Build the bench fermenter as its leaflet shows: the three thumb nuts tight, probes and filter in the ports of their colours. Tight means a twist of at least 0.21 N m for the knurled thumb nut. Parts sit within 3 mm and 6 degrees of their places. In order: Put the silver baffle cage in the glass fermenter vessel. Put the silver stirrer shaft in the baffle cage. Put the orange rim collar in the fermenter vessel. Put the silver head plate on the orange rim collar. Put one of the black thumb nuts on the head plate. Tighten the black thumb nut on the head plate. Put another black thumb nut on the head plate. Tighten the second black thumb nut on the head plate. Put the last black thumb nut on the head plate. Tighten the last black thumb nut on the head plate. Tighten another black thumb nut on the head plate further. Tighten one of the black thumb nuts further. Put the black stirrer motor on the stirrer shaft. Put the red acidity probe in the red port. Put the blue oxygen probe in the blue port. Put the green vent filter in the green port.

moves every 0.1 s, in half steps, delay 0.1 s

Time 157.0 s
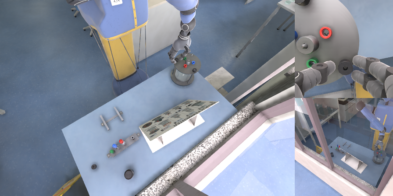C565 R555683409500600500408500460030t500473677i515525678m485526678e486525365

R499498504500400500500
R498498502500400500500e508474529
R498498502502398500500
R498498502502398500500e507476533
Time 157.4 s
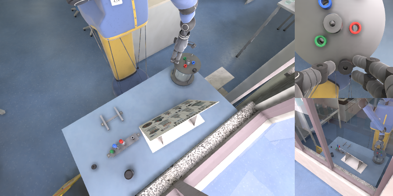C565 R555683409500600500460499408030t500473677i515525678m485526678e488518372

R497500505500398498500
R496498503500398498500
R498496502500404500500e504490516
R498498500500418500500e499506492
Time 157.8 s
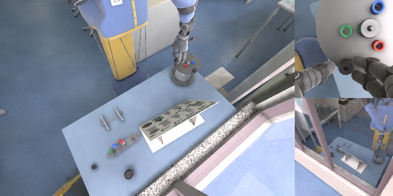C565 R554683409500600500535500406030t500473677i515525678m485526678e489513379

R498498502500440500500
R498498502500470500500
R501498504500490500500
hold
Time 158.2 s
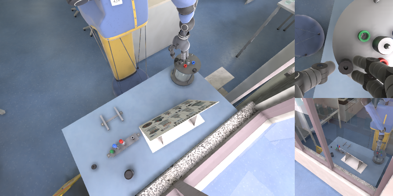C565 R554683409500600500572500431030t500473677i515525678m485526678e489512380

hold
R500498502
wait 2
R498500502
hold
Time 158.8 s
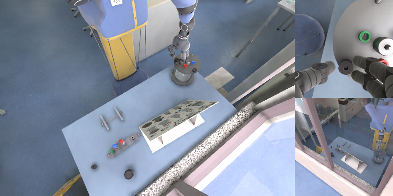C565 R554683409500600500573500432030t500473677i515525678m485526678e489512380

hold
hold
R503498504500502500500t500505500i500496500m500495500
R503496504
R503496504500504500500t500505500i500496500m500495500
